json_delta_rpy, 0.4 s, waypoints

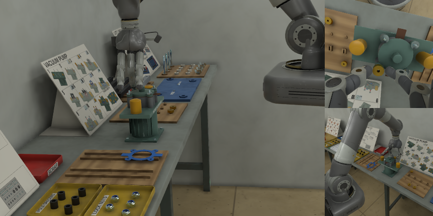R 605 140 190, 0 0 -100, -37 93 0, 26, tips 0 -26 176, 30 118 163, 0 23 179, -30 122 160. Base. Camera -160 1557 541, 41 -87 -27, -91 -41 -6

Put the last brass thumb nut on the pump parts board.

{"arm": {"position": {"x": 0.7, "y": -0.1, "z": 1.7}, "rotation": {"roll": -0.1, "pitch": -0.1, "yaw": -47.9}, "thumb": {"thumb_x": 0.0, "thumb_y": -0.3, "thumb_z": 0.1}, "index": {"index_x": 0.0, "index_y": 6.1, "index_z": -5.8}, "middle": {"middle_x": 0.0, "middle_y": 0.2, "middle_z": 0.0}, "ring": {"ring_x": 0.0, "ring_y": 4.0, "ring_z": -4.0}}, "base": {"forward": 0.1, "left": 0.0, "turn_left": 0.0}}
